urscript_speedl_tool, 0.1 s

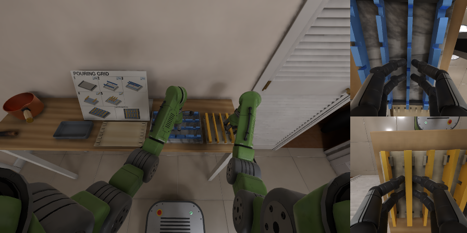R 326 692 413, -1 100 -1, -100 -1 1, 13, tips 18 -14 147, 18 15 147, -18 15 147, -18 -14 147. L 3 673 427, 0 100 0, -1 0 -100, 9, tips 19 13 145, 18 -12 146, -18 -13 145, -18 12 146. Base. Camera 722, 0 80 60, 100 0 0

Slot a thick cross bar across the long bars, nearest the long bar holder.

speedl(in_tool([0.005, 0.000, 0.003, 0.00, 0.00, 0.00]), a=5) # right
rq_move(255) # right
set_thumb([0.000, -0.021, 0.001]) # right
set_index([0.000, 0.033, 0.001]) # right
set_middle([0.000, 0.033, 0.001]) # right
set_ring([0.000, 0.000, 0.000]) # right
speedl(in_tool([0.001, 0.003, -0.040, 0.00, 0.00, 0.00]), a=5) # left
rq_move(217) # left
set_thumb([0.000, -0.006, 0.009]) # left
set_index([0.000, 0.000, 0.000]) # left
set_middle([0.000, 0.000, 0.000]) # left
set_ring([0.000, 0.000, 0.000]) # left
set_base([0.000, 0.000, 0.00])
